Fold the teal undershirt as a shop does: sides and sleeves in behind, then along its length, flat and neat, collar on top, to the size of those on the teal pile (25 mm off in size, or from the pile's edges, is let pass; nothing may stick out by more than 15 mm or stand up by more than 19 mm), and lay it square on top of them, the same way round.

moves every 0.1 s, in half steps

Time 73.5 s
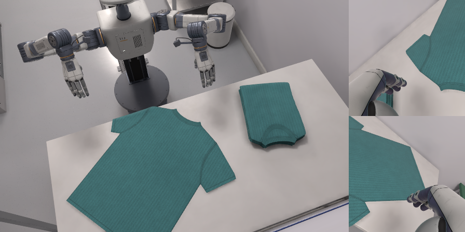C564 R383763419500600500533500406096t515488623i521606624m504606625r487607622l472604602e310761467 L518776438500600500467500594096t515512623i521394624m504394625r487393622l472396602e543774521

hold
B505500500
B517500500
B533500500
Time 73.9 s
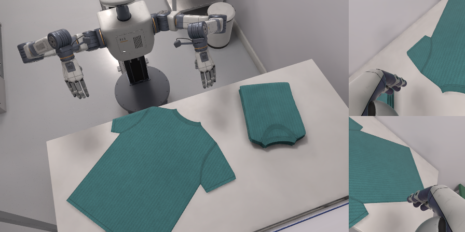C564 R384762416500600499533499406096t515488623i521606624m504606625r487607622l472604602e311761464 L519775435500600499467501594096t515512623i521394624m504394625r487393622l472396602e544774519

B546500500
B554500500
B555500501
B549500501
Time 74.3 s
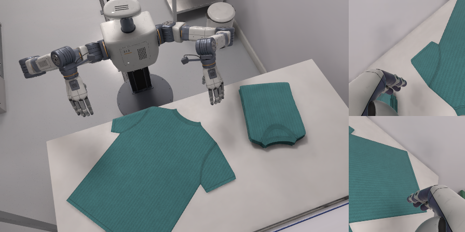C564 R391763396500600500533500406096t515488623i521606624m504606625r487607622l472604602e319761444 L526776414500600500467500594096t515512623i521394624m504394625r487393622l472396602e551774498

B539500500
B525500500
hold
hold
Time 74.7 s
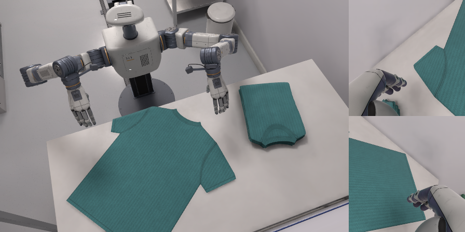C564 R395763384500600501533501406096t515488623i521606624m504606625r487607622l472604602e323761432 L530777403500600501467499594096t515512623i521394624m504394625r487393622l472396602e555774487

hold
hold
hold
hold
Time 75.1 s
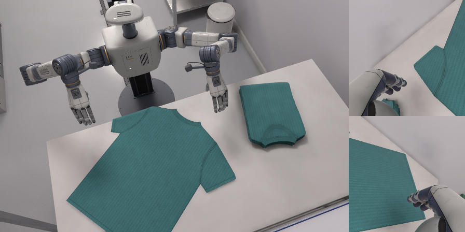C564 R395763385500600500533500406096t515488623i521606624m504606625r487607622l472604602e322761433 L530776404500600500467500594096t515512623i521394624m504394625r487393622l472396602e554774488

hold
hold
hold
hold
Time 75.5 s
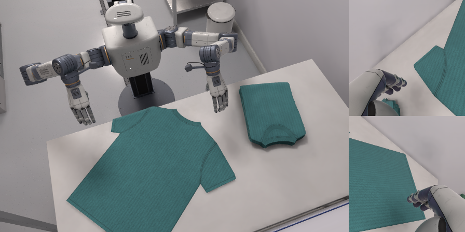C564 R395763385500600500533500406096t515488623i521606624m504606625r487607622l472604602e322761433 L530776404500600500467500594096t515512623i521394624m504394625r487393622l472396602e554774488

R500498500 L500498500
R500490500e500490500 L500490500e500490500
R500478500e500478500 L500478500e500478500
R500466500e500466500 L500466500e500466500
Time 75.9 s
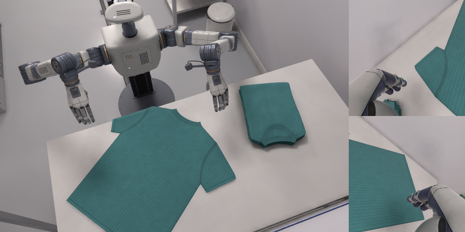C564 R395759385500600500533500406096t515488623i521606624m504606625r487607622l472604602e323758433 L530773404500600500467500594096t515512623i521394624m504394625r487393622l472396602e554772488

R500454500e502458500 L500454500e498458500
R500450500e504456499 L500450500e497454497
R500456500e502458499 L500456502e498458500
R500462500e500460500 L500460500e500462500
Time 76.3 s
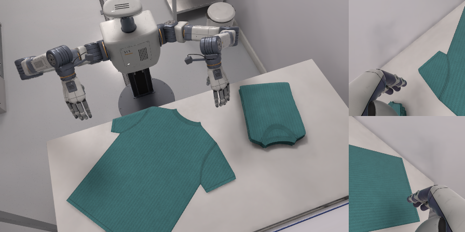C564 R395749385500600500533500406096t515488623i521606624m504606625r487607622l472604602e323749433 L530763404500600500467500594096t515512623i521394624m504394625r487393622l472396602e554763487

R500462500e500460500 L500460500e500462500
R500460500e500460500 L500460500e500460500
R500460500e500460500 L500460500e500460500
R500460500e500460500 L500460500e500460500
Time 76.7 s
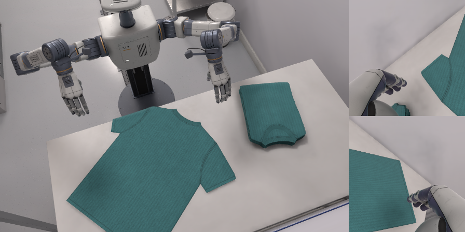C564 R395741385500600500533500406096t515488623i521606624m504606625r487607622l472604602e323741433 L530754404500600500467500594096t515512623i521394624m504394625r487393622l472396602e554754487

R500462500e500460500 L500462500e500460500
R500460500e500460500 L500462500e502460500
R500460500e498460500 L500462500e502460500
R500460500e498458500 L500460500e502458500
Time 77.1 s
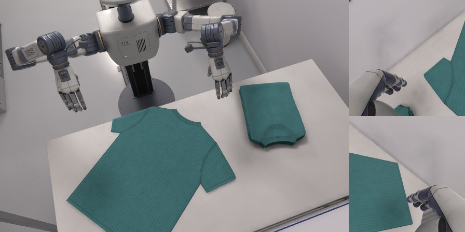C564 R395732385500600500533500406096t515488623i521606624m504606625r487607622l472604602e323732433 L530745404500600500467500594096t515512623i521394624m504394625r487393622l472396602e554745487

R500466500e496462501 L500464500e503460503
R500476500e496470501 L500476500e503470503
hold
hold
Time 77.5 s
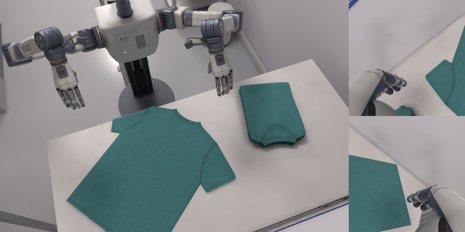C564 R395728385500600500533500406096t515488623i521606624m504606625r487607622l472604602e322726433 L530741404500600500467500594096t515512623i521394624m504394625r487393622l472396602e555739488

hold
hold
hold
L498500501500496500500t500496501i500505501m500505500r500505500l500503502
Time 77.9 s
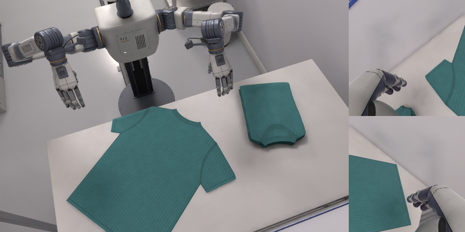C564 R395728385500600500533500406096t515488623i521606624m504606625r487607622l472604602e322726433 L530741404500600500467500594096t515512623i521395624m504394625r487393622l472396602e554740488

L494502501500492500500
L490506500500486500500i500507501m500505500r500505500l500503502
L487508501500482500500t500495500i500504500m500505500r500505500l500504502
L483510502500478500500t500490502i500504501m500502500
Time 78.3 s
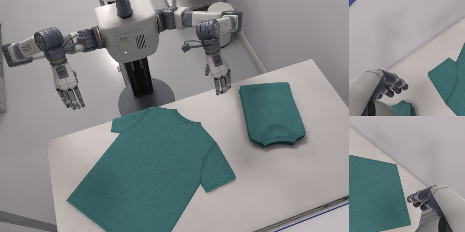C564 R395728385500600500533500406096t515488623i521606624m504606625r487607622l472604602e322726433 L528743404500600500456500590089t515505624i521403626m504401625r488401622l472401605e554739487

L481512502500474500500t500497500i500501500m500503500
L481514502500472500500t500491501i500505500m500503500
L481514502500474500500t500503499i500498499m500501500e489482493
L481512502500474500500t500503499i500498499e488470499
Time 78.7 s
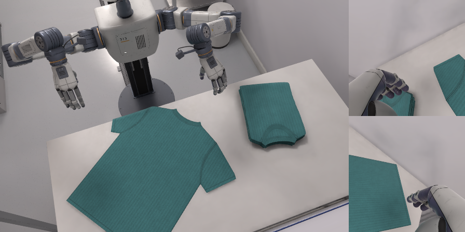C564 R395728385500600500533500406096t515488623i521606624m504606625r487607622l472604602e322726433 L523746405500600500439500579082t515501625i521404625m504403625r488402622l472402606e552737485

L481512504500474500500i500497500e486468499
L481512504500472500500t500502500e482468496
L481512502500472500500e481468495
L481514502500474498500e479468495
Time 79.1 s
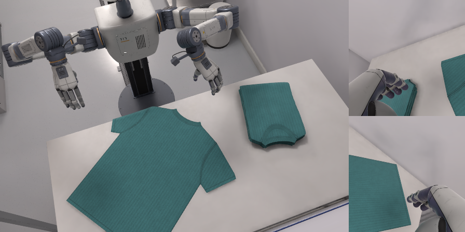C564 R395728385500600500533500406096t515488623i521606624m504606625r487607622l472604602e322726433 L519749405500600499424500565086t515504624i521403626m504403625r488402622l472402606e548730484

L481514504500474498500e477468493
L481512504500474500500e475468492
L481512502500474500500e475466494
L483512502500476500500e475468494
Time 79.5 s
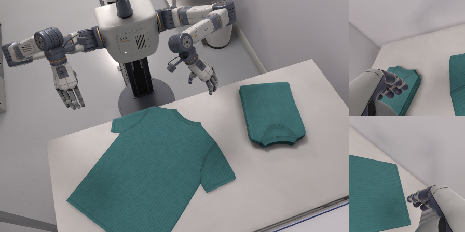C564 R395728385500600500533500406096t515488623i521606624m504606625r487607622l472604602e322726433 L515752406501600499413501549086t515504625i521403626m504403625r488402622l472402606e543723483

L485510501500478500500e476470496
L489508502502484500500e480476497
L492504500502490500500e486484499
L496502501e492492500
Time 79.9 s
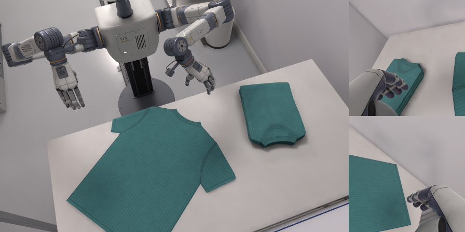C564 R395728385500600500533500406096t515488623i521606624m504606625r487607622l472604602e322726433 L513753406500600500408500539086t515504625i521403626m504403625r488402622l472402606e539718482

L500500500500498500500
hold
L500500500
L498502500
L487504501500502500500e493488503
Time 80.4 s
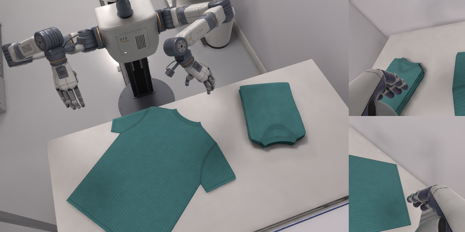C564 R395728385500600500533500406096t515488623i521606624m504606625r487607622l472604602e322726433 L513753406500600500408500539086t515504625i521403626m504403625r488402622l472402606e539718482

L473508500500504502500e485476505
L455512500500506502500e472468504
L440518502500508500500e468472495
L430524502502510500500e471484483
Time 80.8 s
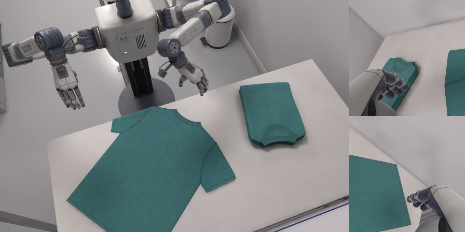C564 R395728385500600500533500406096t515488623i521606624m504606625r487607622l472604602e322726433 L504756406500600500410500543086t515504625i521403626m504403625r488402622l472402606e533712482

L423530502501512502500e471494475
L419534501501512502500
L421534504501512502500
L421534504501512502500
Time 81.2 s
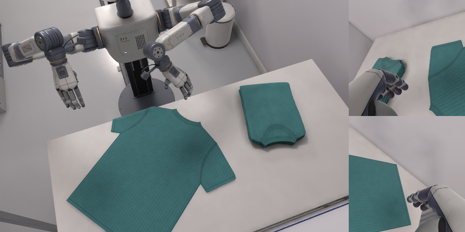C564 R395728385500600500533500406096t515488623i521606624m504606625r487607622l472604602e322726433 L487763407499600501414498551086t515504625i521403626m504403625r488402622l472402606e527712476

L423536504501512502500
L424538507501512502500e464500471
L426540507500512502500
L428540508500512502500
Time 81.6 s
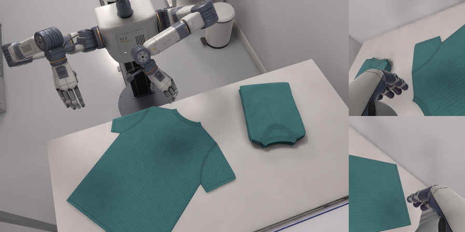C564 R395728385500600500533500406096t515488623i521606624m504606625r487607622l472604602e322726433 L471771408498600502419497558086t515504625i521403626m504403625r488402622l472402606e519712469

L431542506501512502500
R500500500 L431544506501512502500
L430544508501512502500e464522463
L432546509501512502500
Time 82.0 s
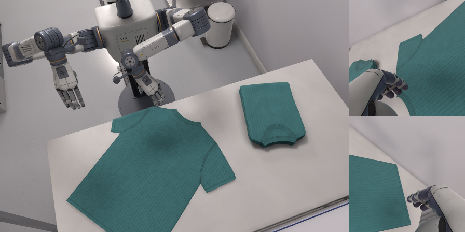C564 R395728385500600500533500406096t515488623i521606624m504606625r487607622l472604602e322726433 L455780409497600503424496565086t515504625i521403626m504403625r488402622l472402606e511715461

L434546509501512502500
L436546510501512502500
L438548510500512502500
L438548510500512502500
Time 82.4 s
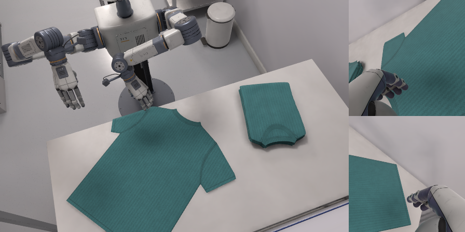C564 R395728385500600500533500406096t515488623i521606624m504606625r487607622l472604602e322726433 L441791411496600504430494572086t515504625i521403626m504403625r488402622l472402606e502720454

L438550512501512502500e463548465
L440550510501512502500e471572456
L442552511501512502500e471584456
L444552511501512502500e468586462
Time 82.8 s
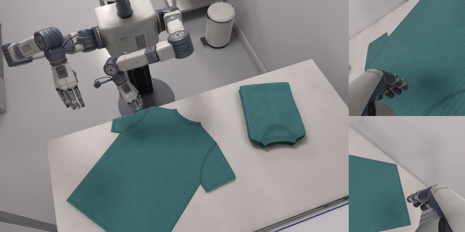C564 R395728385500600500533500406096t515488623i521606624m504606625r487607622l472604602e322726433 L428801414495600506437492578086t515504625i521403626m504403625r488402622l472402606e494733446

L443556513503512503500e467588467
L445558516503510503500e463580475
L447560514503510503500e461566483
L449564515503510503500e462570487
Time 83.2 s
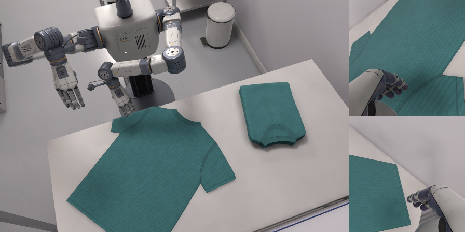C564 R395728385500600500533500406096t515488623i521606624m504606625r487607622l472604602e322726433 L416814417494599509444489582086t515504625i521403626m504403625r488402622l472402606e486750440

L451566515503510503500e465584490
L457560515501510502500e473582494
L462552514501508502500e478570499
L472540512501506502500e483562502
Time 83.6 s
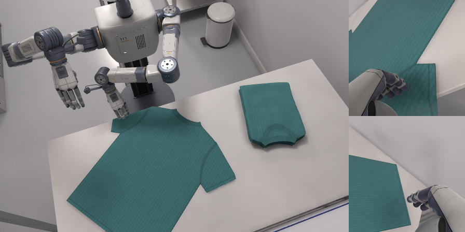C564 R395728385500600500533500406096t515488623i521606624m504606625r487607622l472604602e322726433 L406827420493599511450487586086t515504625i521403626m504403625r488402622l472402606e480767438

L482528508502504500500
L491514502500502500500
hold
hold
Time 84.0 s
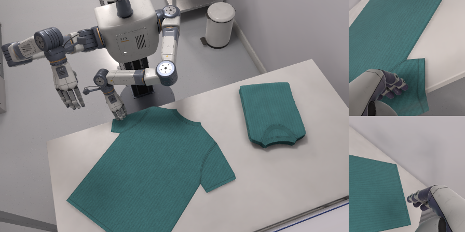C564 R395728385500600500533500406096t515488623i521606624m504606625r487607622l472604602e322726433 L404831421493599512452486587086t515504625i521403626m504403625r488402622l472402606e478772439

L500498500
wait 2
L500502500
L500506500e504514501
L500510500e501526502
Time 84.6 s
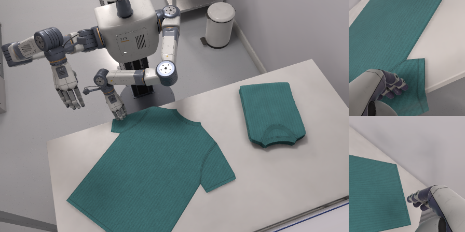C564 R395728385500600500533500406096t515488623i521606624m504606625r487607622l472604602e322726433 L404831421493599512452486587086t515504625i521403626m504403625r488402622l472402606e478773439

L500510500e503526503
L500508500e501520502
L500510500
L500510500
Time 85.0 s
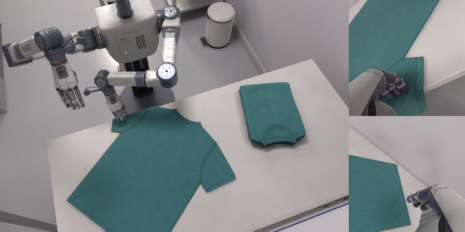C564 R395728385500600500533500406096t515488623i521606624m504606625r487607622l472604602e322726433 L404833421493599512452486587086t515504625i521403626m504403625r488402622l472402606e478778439

L500510500
L500500500
hold
hold
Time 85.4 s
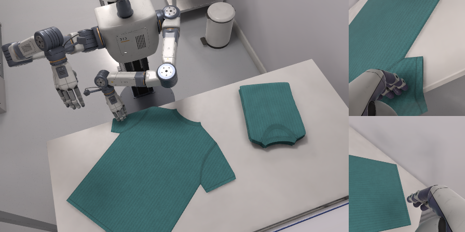C564 R395728385500600500533500406096t515488623i521606624m504606625r487607622l472604602e322726433 L404833421493599512452487587086t515504625i521403626m504403625r488402622l472402606e478778439

hold
hold
hold
hold
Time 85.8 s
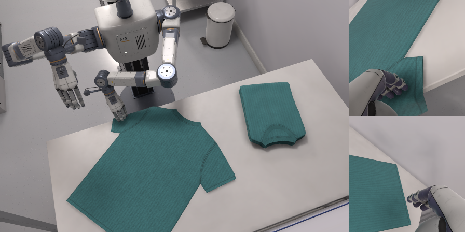C564 R395728385500600500533500406096t515488623i521606624m504606625r487607622l472604602e322726433 L404833421493599512452486587086t515504625i521403626m504403625r488402622l472402606e478778439

hold
hold
hold
hold
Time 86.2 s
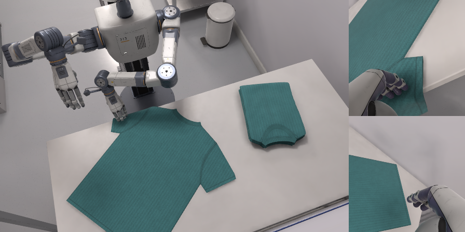C564 R395728385500600500533500406096t515488623i521606624m504606625r487607622l472604602e322726433 L404833421493599512452486587086t515504625i521403626m504403625r488402622l472402606e478778439

hold
hold
hold
L500502502
hold
L500504500
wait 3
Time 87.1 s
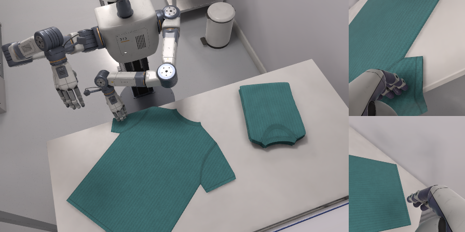C564 R395728385500600500533500406096t515488623i521606624m504606625r487607622l472604602e322726433 L404834421493599512452487587086t515504625i521403626m504403625r488402622l472402606e478778439

L501502496
L504504491m499500501
L508504485
L510504482
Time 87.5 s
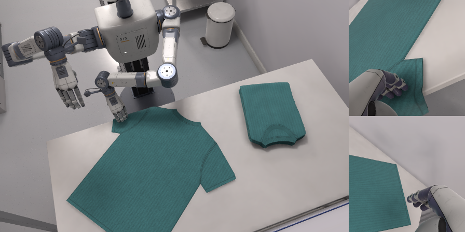C564 R395728385500600500533500406096t515488623i521606624m504606625r487607622l472604602e322726433 L405834419493599511452487587085t515504625i521403626m503405625r488402622l472402606e479778439

L513506478
L516506477i500499499m500497500
L516506477
L514506477m501495500
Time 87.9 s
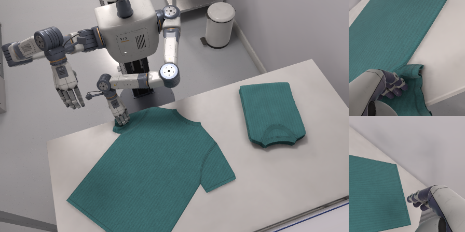C564 R395728385500600500533500406096t515488623i521606624m504606625r487607622l472604602e322726433 L408834414494599511452487587085t515504625i521403625m504405625r488402622l472402606e481777439

L514506477
L514506477m500495501
L516506475m500495501
L516506475m500495501
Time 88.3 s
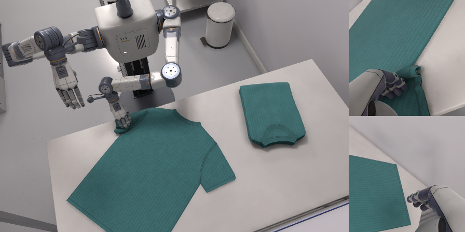C564 R395728386500600500533500406096t515488623i521606624m504606625r487607622l472604602e322726433 L410834410494599511452487587086t515504625i521402625m504404625r488402622l472402606e483777439

L516508475i501500501
L514508475i500500501m500494500
L514506475
L516506475i500501500
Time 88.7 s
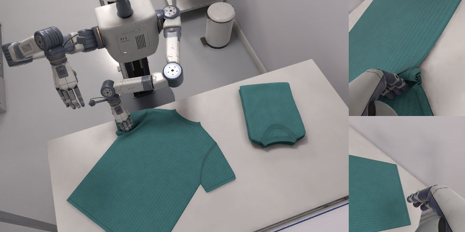C564 R395728386500600500533500406096t515488623i521606624m504606625r487607622l472604602e322726433 L413834405494599511452487587087t515504625i521402626m504402625r488402622l472402606e485777439

L516506475
L516506475
L514506477m499496500
L514506477
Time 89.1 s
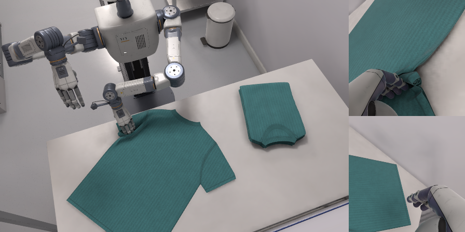C564 R395728386500600500533500406096t515488623i521606624m504606625r487607622l472604602e322726433 L416834400494599511452487587087t515504625i521403625m504402625r488402622l472402606e487777439

L513506478
L512506482
L510506486
L506506491m500497501
